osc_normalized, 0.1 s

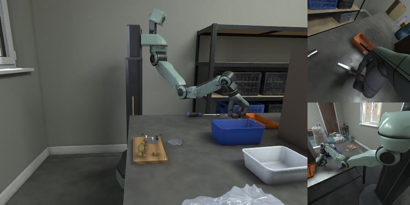R 536 -506 27, -12 -3 -99, 96 24 -13, 0, tips 22 44 128, 26 67 131, 8 53 77, -13 50 69. Base. Camera 50 -1585 361, 0 98 -22, 100 1 1

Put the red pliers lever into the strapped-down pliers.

[0.001, 0.002, 0.029, 0.000, 0.000, 0.000, 1.00, 0.000, 0.000, 0.000, 0.000, 0.000, 0.000, 0.000, 0.000, 0.000, 0.000, 0.000, 0.000, 0.000, 0.000, 0.000]
